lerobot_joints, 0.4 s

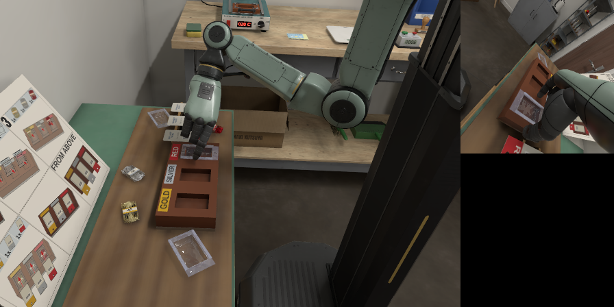R joints 22 -3 113 40 -108 -101, 439 -14 83, 22 -2 -98, 4 100 -1, 51, tips 20 8 148, 20 104 150, 8 52 89, -13 48 79. Torso joints 743. Base. Camera 357 719 613, 0 -80 -61, -100 -4 5
{"j1.pos": 22.3, "j2.pos": -2.8, "j3.pos": 113.2, "j4.pos": 40.4, "j5.pos": -108.4, "j6.pos": -100.6, "grip.pos": 44, "thumb_x.pos": 19.7, "thumb_y.pos": 8.4, "thumb_z.pos": 148.4, "index_x.pos": 19.7, "index_y.pos": 104.2, "index_z.pos": 149.7, "middle_x.pos": 7.9, "middle_y.pos": 52.3, "middle_z.pos": 89.3, "ring_x.pos": -13.4, "ring_y.pos": 48.2, "ring_z.pos": 79.3, "t1.pos": 743.3, "forward.pos": 0.0, "left.pos": 0.0, "turn_left.pos": 0.0}

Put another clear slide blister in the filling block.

{"j1.pos": 20.2, "j2.pos": 2.4, "j3.pos": 111.9, "j4.pos": 29.2, "j5.pos": -106.1, "j6.pos": -71.4, "grip.pos": 63, "thumb_x.pos": 19.7, "thumb_y.pos": -7.6, "thumb_z.pos": 149.5, "index_x.pos": 19.7, "index_y.pos": 118.6, "index_z.pos": 150.8, "middle_x.pos": 8.0, "middle_y.pos": 52.3, "middle_z.pos": 89.5, "ring_x.pos": -13.4, "ring_y.pos": 48.3, "ring_z.pos": 79.0, "t1.pos": 743.3, "forward.pos": 0.0, "left.pos": 0.0, "turn_left.pos": 0.0}
